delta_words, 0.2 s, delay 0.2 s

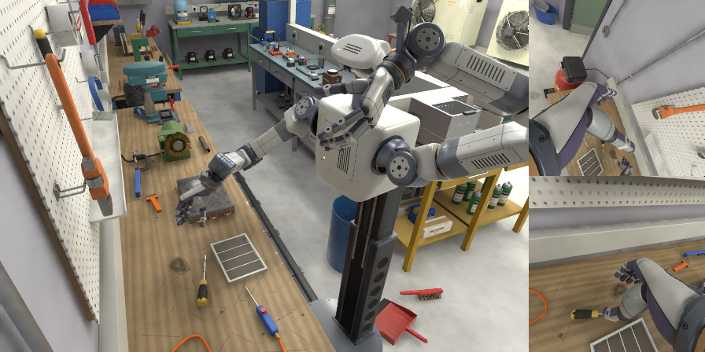R -256 781 916, -3 88 -47, -96 9 25, 66, tips 15 6 124, 21 87 126, 4 87 125, -13 88 122, -28 90 109. L 108 267 628, -92 36 17, 0 -43 90, 96, tips 15 12 123, 21 -106 124, 4 -106 125, -13 -107 122, -28 -104 102. Base. Camera 1891, 0 55 84, 100 1 0

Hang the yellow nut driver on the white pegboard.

R right 28 down 67 near 56 tipaway 12 ccw 12 tipleft 2 open 1t500500500i500500500m500500500r500500500l501499500 L right 0i500500500m500500500 B500500500
